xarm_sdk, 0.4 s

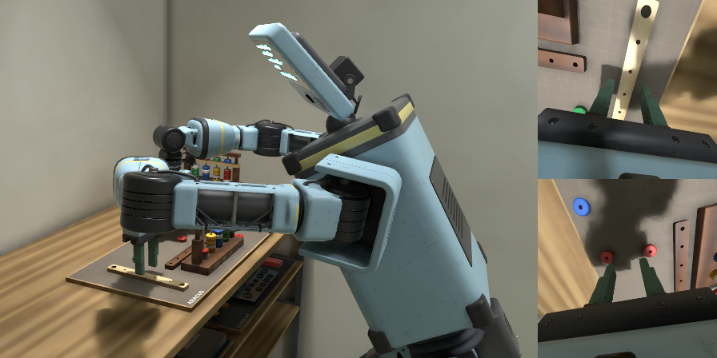R 613 -64 91, -1 0 -100, -100 1 1, 38. L 526 186 48, 0 0 -100, 5 100 0, 40. Base. Camera -96 1140 573, 32 -91 -26, -94 -34 5
right.set_servo_cartesian([612.5, -64.1, 91.2, 179.5, 0.2, -90.6])
right.set_gripper_position(290)
left.set_servo_cartesian([526.1, 185.7, 48.3, 179.9, 0.1, 177.0])
left.set_gripper_position(307)
base.move(0.0, 0.0, 0.0)

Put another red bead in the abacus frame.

right.set_servo_cartesian([652.9, -63.6, 48.7, 180.1, 0.1, -90.6])
left.set_servo_cartesian([526.1, 185.7, 48.3, 180.0, 0.1, 177.0])
base.move(0.0, -0.2, 0.0)
